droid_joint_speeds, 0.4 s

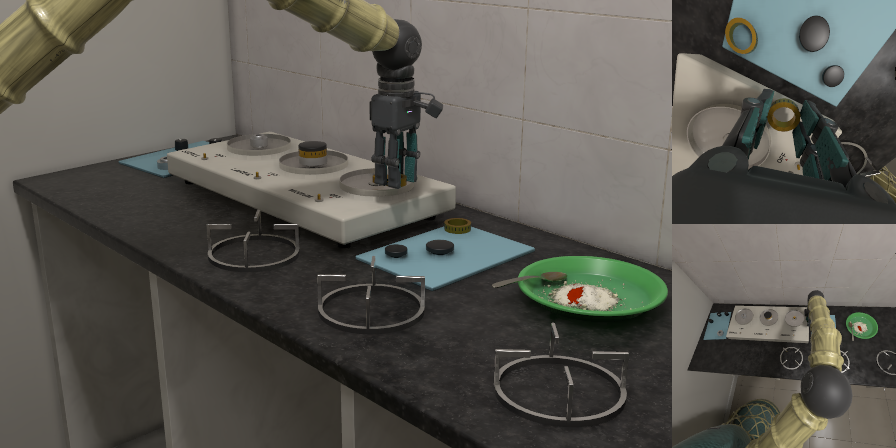R joints 143 34 -1 78 -30 -63 80, 792 -595 128, 0 0 -100, -100 -3 0, 37. Torso joints 535. Base. Camera -444 -1576 597, 69 64 -34, 67 -74 -2

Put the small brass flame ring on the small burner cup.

[-0.02, -0.21, 0.19, 0.10, 0.03, 0.00, 0.07, 0.73, 0.000, 0.000, 0.000, 0.000]
